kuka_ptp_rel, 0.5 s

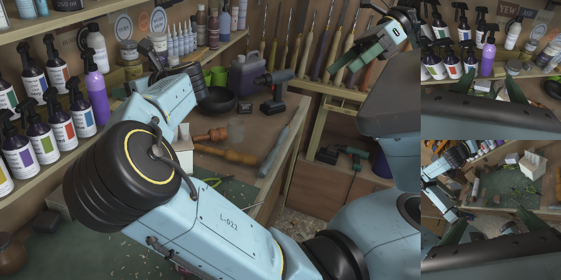R joints 102 31 -43 95 -59 89 26, 354 -49 512, -1 79 -62, 84 -32 -43, 110. L joints -8 135 22 114 -116 61 86, 509 416 446, 80 46 -38, 48 -87 -5, 66. Torso joints 346. Camera -180 457 780, 76 -28 -58, -32 -95 3

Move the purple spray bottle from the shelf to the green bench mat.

R: PTP_REL {A1 0.03, A2 0.08, A3 0.06, A4 0.15, A5 0.06, A6 -0.02, A7 0.10}
L: PTP_REL {A1 -22.59, A2 1.91, A3 12.47, A4 -14.31, A5 -12.30, A6 14.25, A7 10.28}
L: GRIP(62.0)
